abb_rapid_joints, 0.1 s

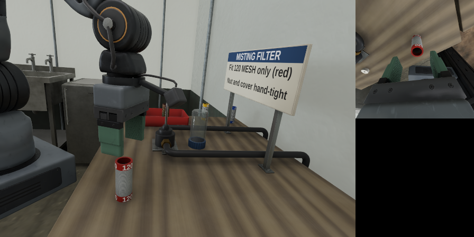R joints 73 0 130 0 50 3, 155 -302 119, 1 0 -100, -97 -25 -1, 66. Torso joints 467. Base. Camera -89 -548 264, 84 47 -28, 51 -86 8
MoveAbsJ [72.6,-0.4,130.0,0.4,50.5,2.9], vmax, fine, tool0;
g_MoveTo 65.9;
Set_torso [466.7];
Set_base [0.0,0.0,0.0];

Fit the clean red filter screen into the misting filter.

MoveAbsJ [73.1,-0.2,129.7,0.2,50.5,2.5], vmax, fine, tool0;
Set_base [0.2,0.0,0.0];
